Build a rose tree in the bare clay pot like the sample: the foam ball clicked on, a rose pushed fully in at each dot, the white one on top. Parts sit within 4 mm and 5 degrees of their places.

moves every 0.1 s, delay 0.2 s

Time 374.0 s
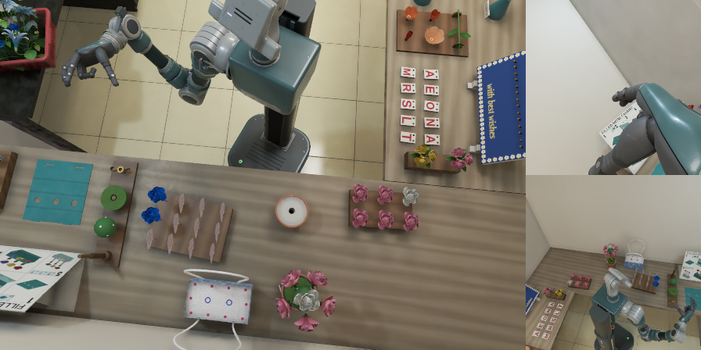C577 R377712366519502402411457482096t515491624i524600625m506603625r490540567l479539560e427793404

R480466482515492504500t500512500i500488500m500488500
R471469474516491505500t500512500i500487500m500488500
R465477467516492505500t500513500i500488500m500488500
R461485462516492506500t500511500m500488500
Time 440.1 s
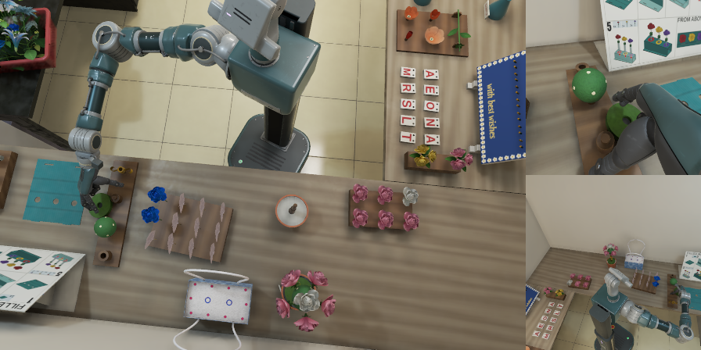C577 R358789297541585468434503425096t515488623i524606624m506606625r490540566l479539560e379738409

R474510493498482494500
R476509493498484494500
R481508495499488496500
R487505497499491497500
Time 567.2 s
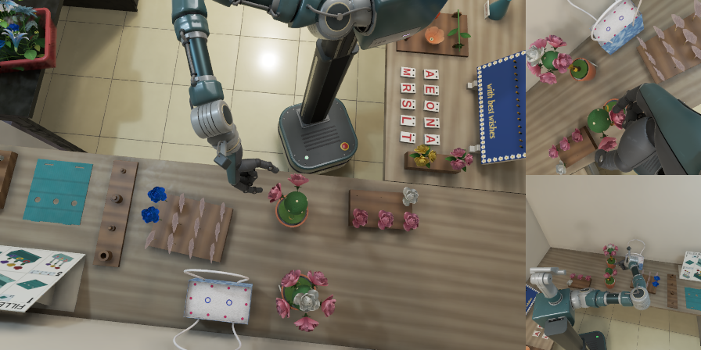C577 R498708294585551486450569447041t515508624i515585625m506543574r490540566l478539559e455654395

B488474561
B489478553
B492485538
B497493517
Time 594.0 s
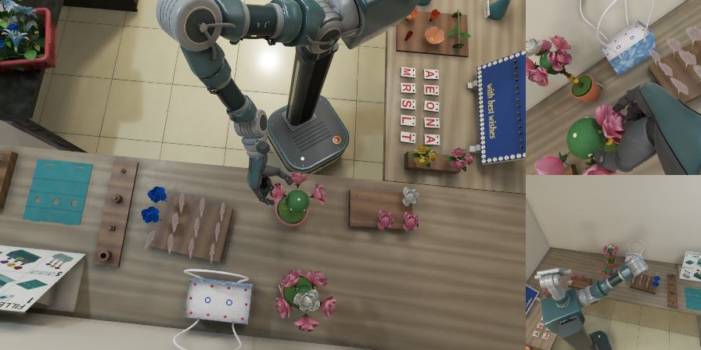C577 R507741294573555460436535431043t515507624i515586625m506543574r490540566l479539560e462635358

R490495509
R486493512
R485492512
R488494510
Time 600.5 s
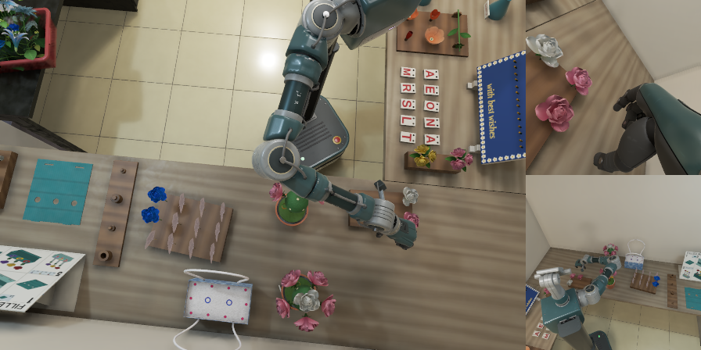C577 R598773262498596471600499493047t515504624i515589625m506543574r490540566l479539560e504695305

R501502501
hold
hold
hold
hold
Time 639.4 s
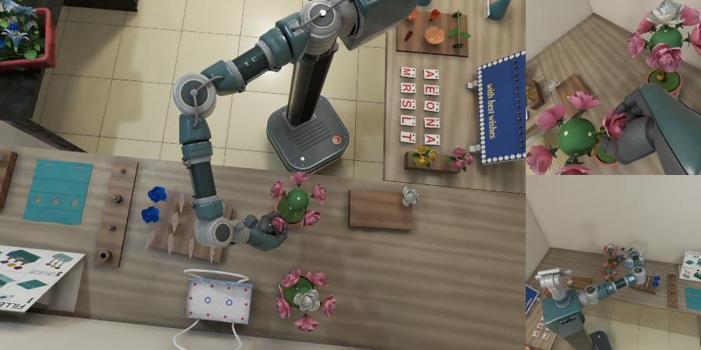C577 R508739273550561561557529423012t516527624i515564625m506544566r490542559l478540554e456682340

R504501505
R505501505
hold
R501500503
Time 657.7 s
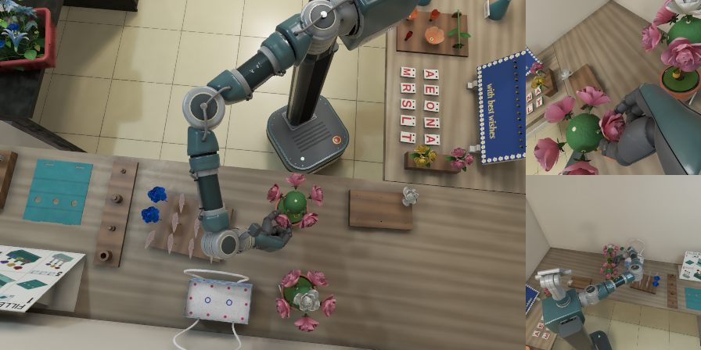C577 R509740273542557571567533433018t515524624i515568625m507545565r490542557l478541552e462684333

R496497496
R496497496
R496497496
R497497496
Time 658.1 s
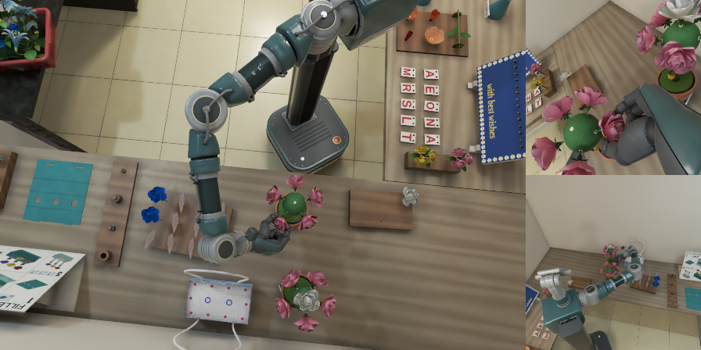C577 R507740271542557571567533433018t515524624i516568625m507545565r490542557l478541552e463685331

R497497497t500507499
R498497498
Rt500506499i500495499
hold
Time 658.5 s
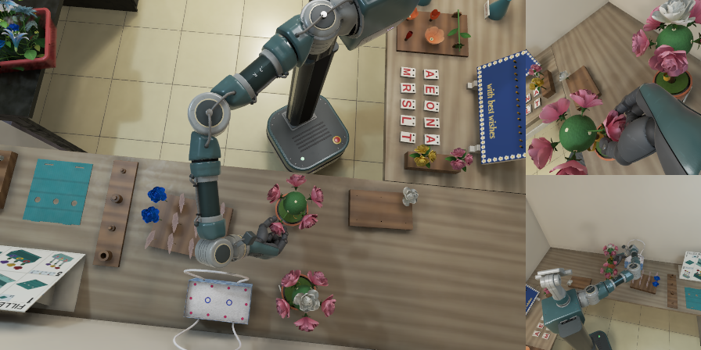C577 R506739269542557571567533433014t515526624i516565625m507545565r490542557l478541552e465685330

R501499502
Rt501506499i501494499
hold
hold
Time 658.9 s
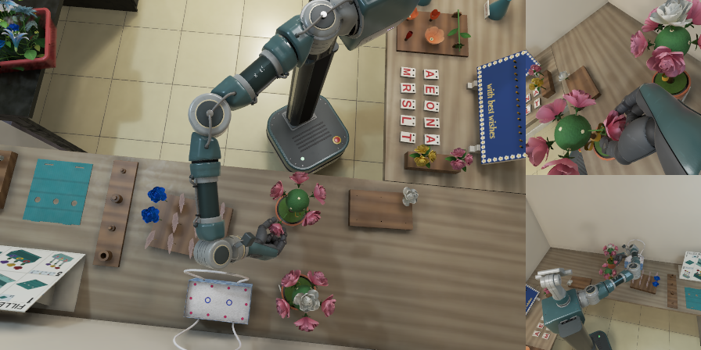C577 R505739268542557571567533433014t515526624i515565625m507545565r490542557l478541552e465685329

Rt500504500i500495499
Ri500496499m500500501r500500501
Rl500499501
Rm500500502
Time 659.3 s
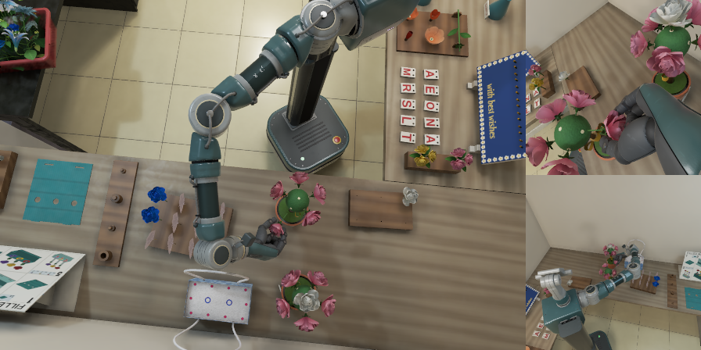C577 R505739268542557571567533433014t515526624i515565625m507545565r490542558l478541552e465685329

Rt500504499r500500501
Rl501500501
Rt500503499i500496499m500500501r500500501
hold
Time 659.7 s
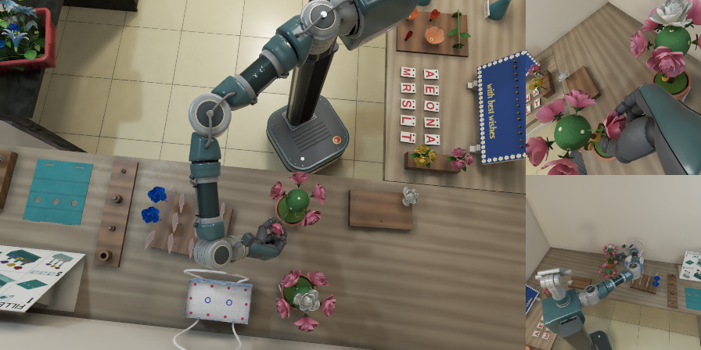C577 R505739268542557571567533433014t515526624i515566625m507544566r490542559l479540554e465685329

hold
R501498503497501502500
R501496505494502505500
R501494506492502506500
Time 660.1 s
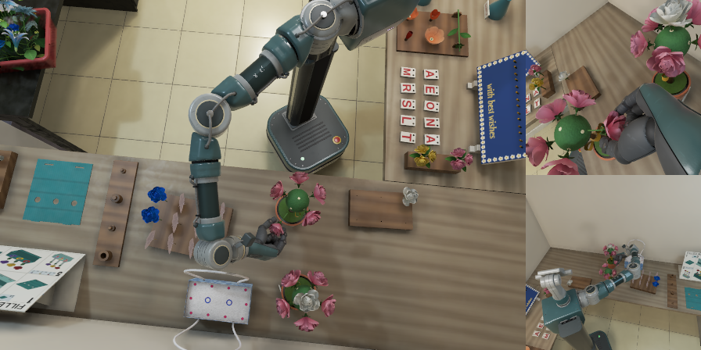C577 R506739268542558570566533433014t515526624i515565625m507544567r490542560l479541554e464685330

R502494506491502506500
R502496505491502505500
R502496504492502505500
R502498504
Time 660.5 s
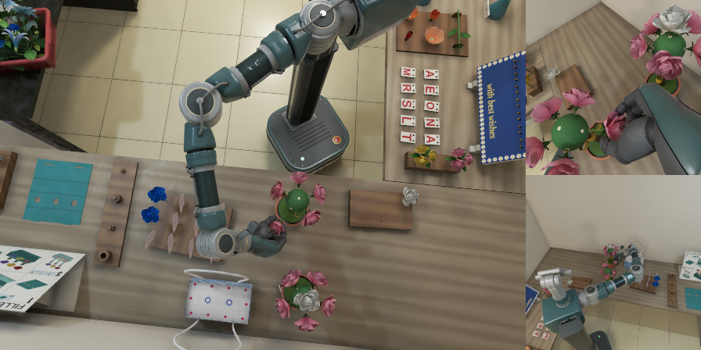C577 R506737270538570560561529427014t515526624i515565625m507544567r490542560l479541554e459683337

R503500505498501501500
R504503507
R505504508
R505503508
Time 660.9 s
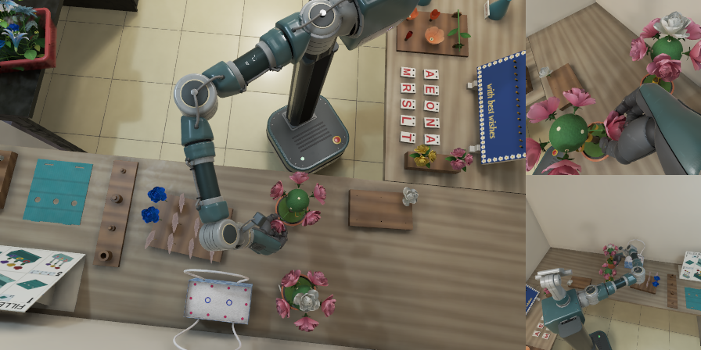C577 R507738271538572558560528425014t515526624i515565625m507544567r490542560l479541554e457682340

R504501506
Ri501497499m500500501r500499501l500500501
R501500502
hold
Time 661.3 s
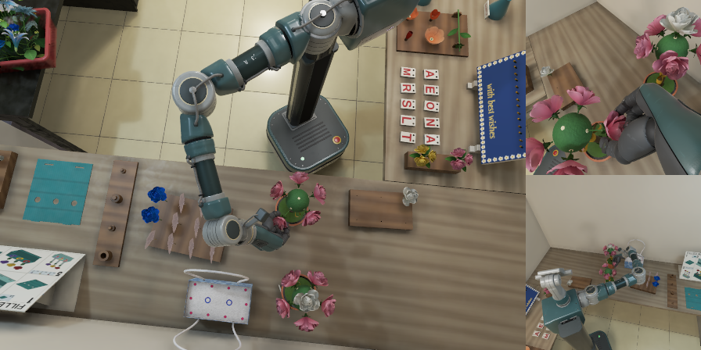C577 R508739273538572558560528425014t515526624i515566625m507544567r490542560l479540554e456682341

R501499502
hold
R503499504500500501500
R506501509499499502500
R508502510498499502500
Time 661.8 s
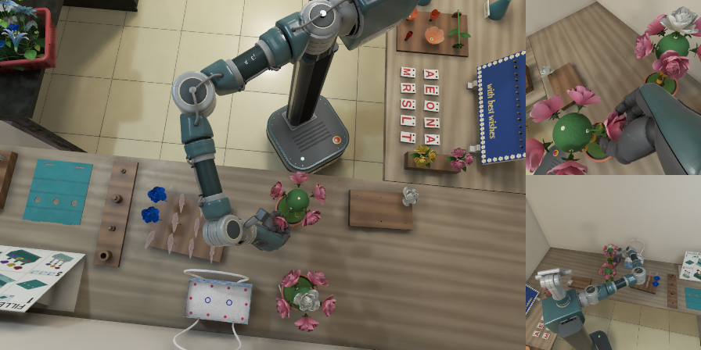C577 R508739273538572558560529425014t515526624i516566625m507544567r490541561l478540555e456682341

hold
hold
hold
hold
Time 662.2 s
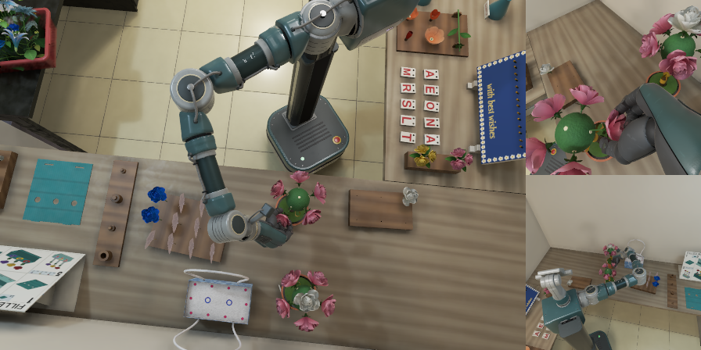C577 R510740275536574557560528425015t515526624i516566625m507544567r490541561l478540555e455682342

R501500505498502501500
R502500507497503501500
R502500507
R504501506499501500500
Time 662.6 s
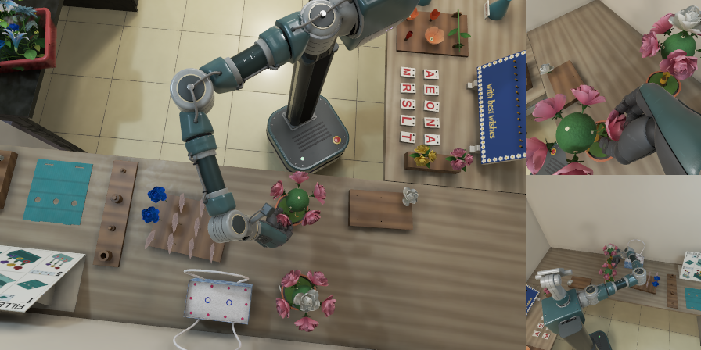C577 R510740275536575555558528424015t515526624i516566625m507544567r490541561l478540555e454681344

R504501505
R504501505
hold
hold
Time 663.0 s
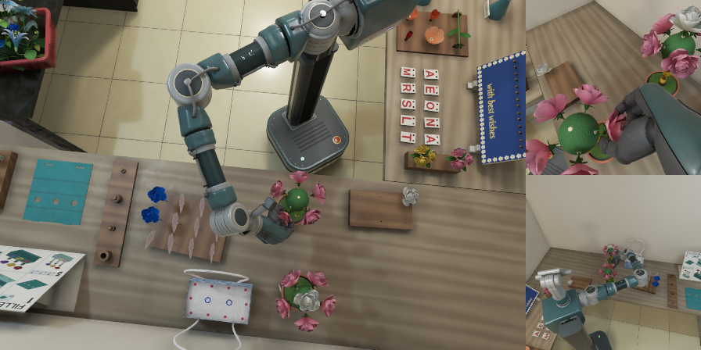C577 R511740277537576554557527423015t515526624i516566625m507544567r490541561l478540555e453681346

hold
R502500504499501501500
R503500505498501501500
R503501506
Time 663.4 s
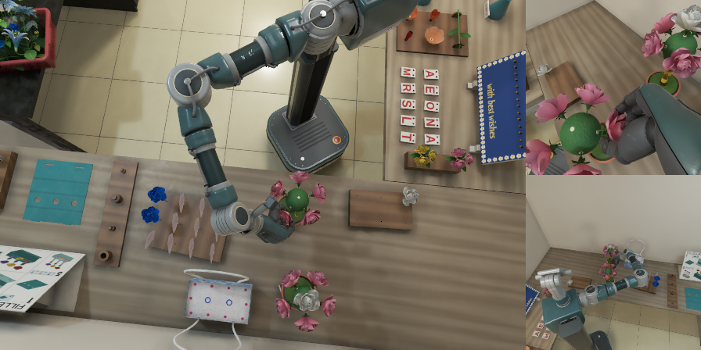C577 R512741277537576553557527422015t515526624i516566625m507544567r490541561l478540555e453681346

R503501505
hold
R502500503
hold
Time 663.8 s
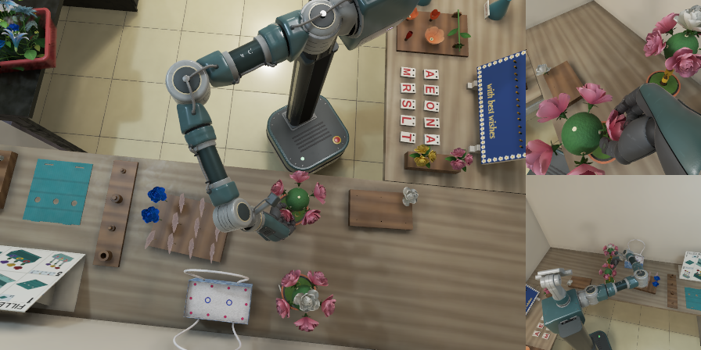C577 R512741278537577552556526422015t515526624i516566625m507544567r490541561l478540555e453681347

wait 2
R500500500501500500500
R499500498502500499500
R499500497
R499500497501500499500t501503500i500497500
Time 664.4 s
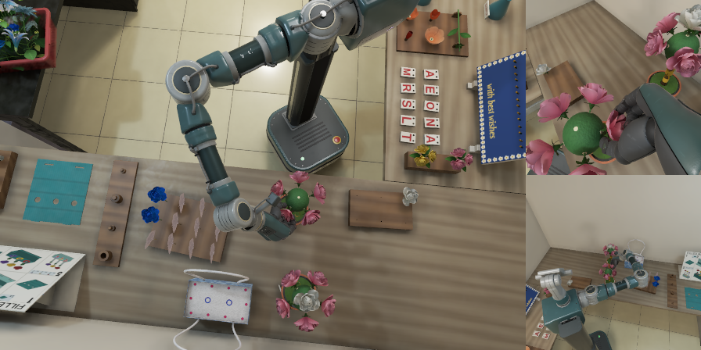C577 R512741278537576553557527422015t515526624i516566625m507544567r490541561l478540555e453681346

Rt500501500i500499500
R499499501t500499500i500501500
Rt500499500i500502500
Rt500498500i500502500
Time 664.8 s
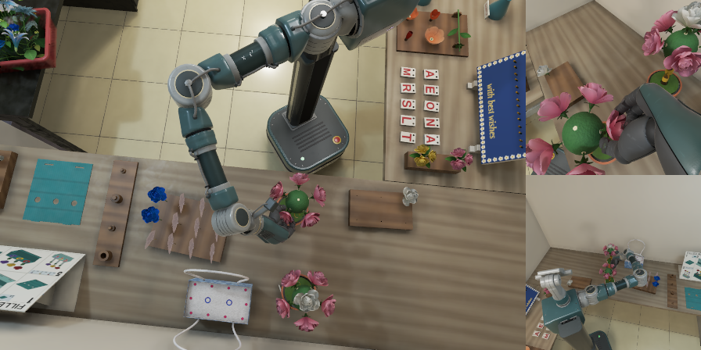C577 R512741277538575554557527423016t515525624i516567625m507544567r490541561l478540555e454681345

Rt500497500i500503500
Rt500494500i500506500m500500501r500500501l500500501
Rt500490500i500511500m500499503r500500502l500499502
Rt500487500i500514500m500499505l501499503
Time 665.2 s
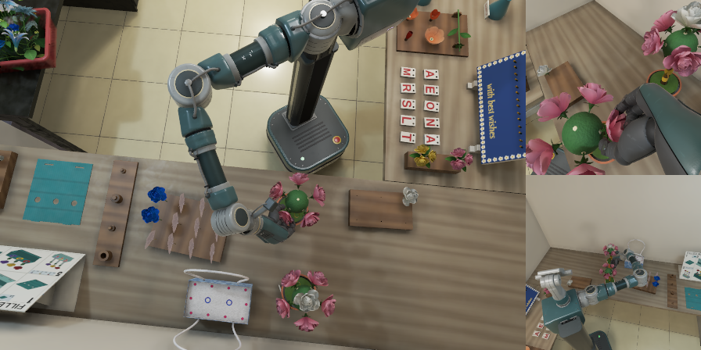C577 R512741277538575554557527422023t515520624i516573625m507544568r490541561l478540556e454681345

Rr500500502l501499503
Rr500500502l500500502
Rm499500503r500500502
Rm499501503r500500502l500500501
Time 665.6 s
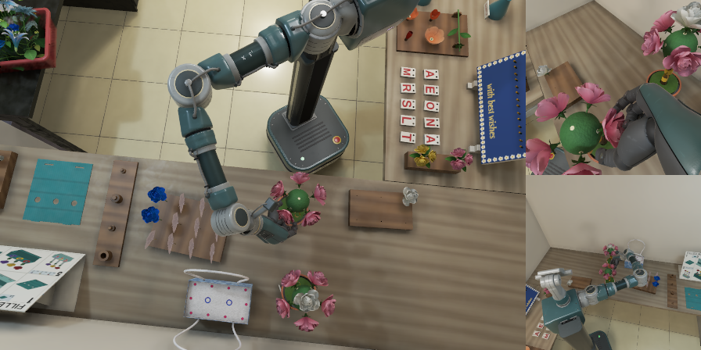C577 R512741277538575554557527422040t515509624i516585625m507543572r490541564l478539559e454681345

hold
Rm500501502r500499501
R501500502m500500502
hold
R500500501
R500499501
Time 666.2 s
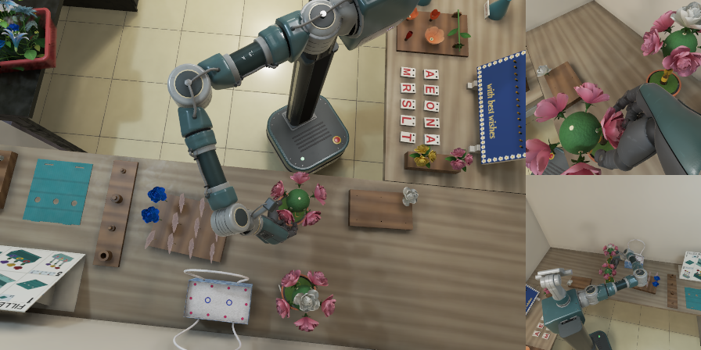C577 R512741277538575554557527422041t515508624i516585625m506544575r490540566l478539559e454681345

R500499501
R500498501
Rm501500500
R500498500m500500499
hold
R500499500m500500499
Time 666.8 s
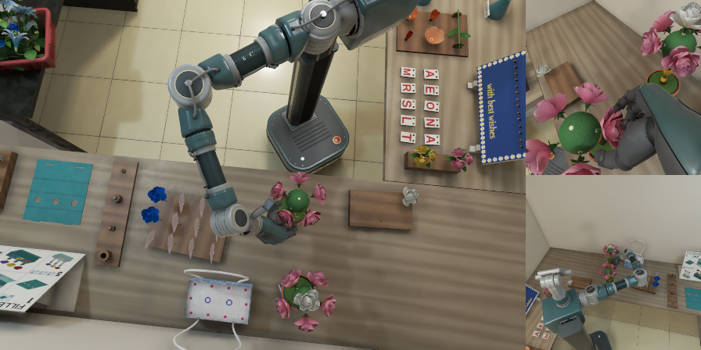C577 R511741276538575554557527422041t515508624i516585625m506544576r490540566l478539559e454681345

R500499501
hold
R500499502
R500499501
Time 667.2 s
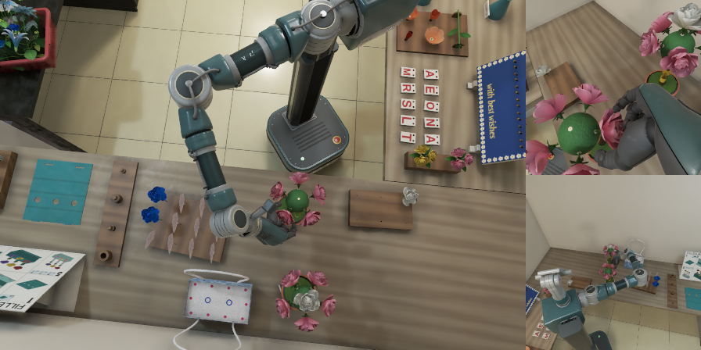C577 R511741276538575554557527422041t515508624i516585625m506544575r490540566l478539559e454681344

R500499501
R500499501
R499499501
R499498500
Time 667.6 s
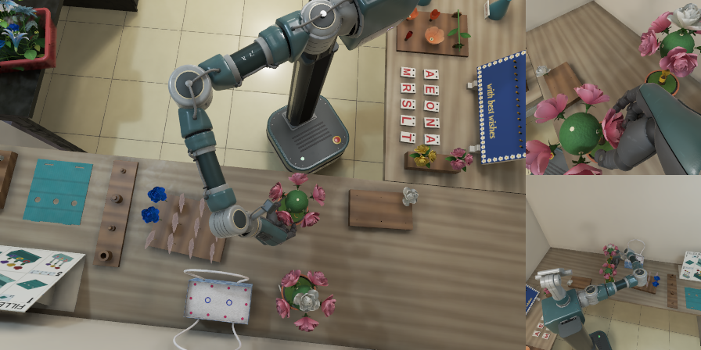C577 R511741276538575554557527422041t515508624i516585625m506544575r490540566l478539559e454681344

hold
hold
hold
R501501502t500502500i500497500
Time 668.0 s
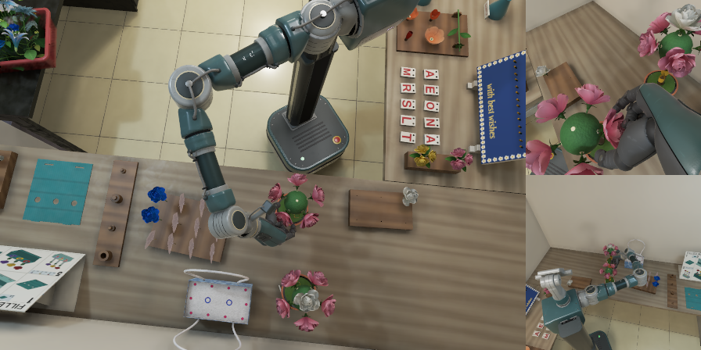C577 R510741275538575554557527422041t515508624i516585625m506544575r490540566l478539559e454681344

hold
R501502501t500506500i500494500m500500497r500501498l501500498
R501501501t500504500m500500499r500501500l501500500
Rt500508500i500495500r500500501
Rt500509500i500495500m500500502l500500501
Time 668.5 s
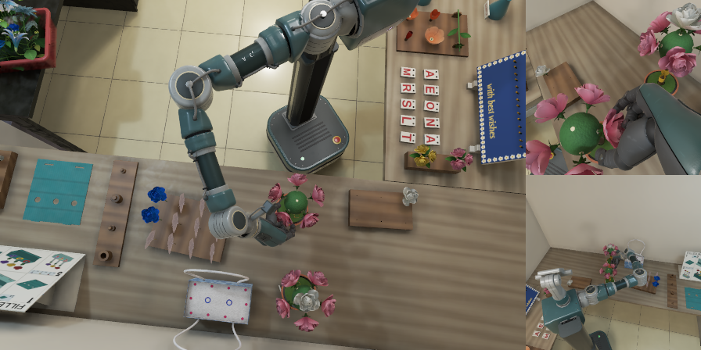C577 R510741275538575554557527422035t515512624i516580625m506544573r490540565l479539559e454681344

Rt500503500i499495500m500500501
Rt500503500i499495500
Ri500498500
Rt500506499i501494499m500500497r500500497l500500498
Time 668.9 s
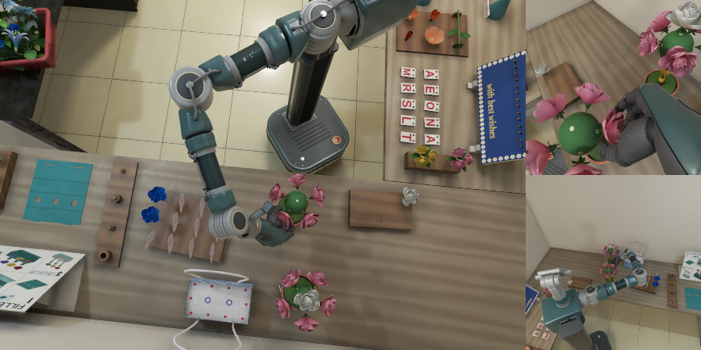C577 R511742275538575554557527422024t515519625i515573625m506544574r490540566l479539560e454681344

Rt500506499
Rt500505499i500496499m500500497r500500497l500500497
Rm500500497r500500497
Rm500500497r500501498l500501498
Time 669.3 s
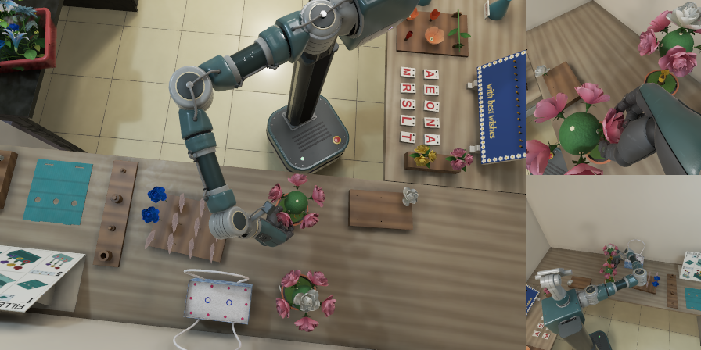C577 R511742275538575554557527422022t515521624i515572625m506544571r490540563l479539557e454681344

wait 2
R500499501
R499499500
R499499500i501496500r500501499l501500499
R499498500m500500499
